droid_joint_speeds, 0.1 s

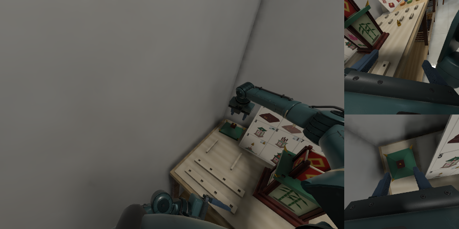R joints 69 56 -73 61 59 -73 68, 569 -546 172, 21 -33 -92, -87 -50 -2, 56. L joints 13 7 -65 97 73 -59 77, 163 -195 97, -44 -81 -39, -60 58 -55, 110. Torso joints 467. Base. Camera 113 -22 628, 76 -20 -62, -26 -97 0

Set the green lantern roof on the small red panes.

[-0.08, -0.40, -0.16, -0.83, 0.04, 0.50, -0.43, 0.49, 0.00, 0.00, 0.00, 0.00, 0.00, 0.00, 0.00, 0.00, -0.001, 0.000, 0.000, 0.00]
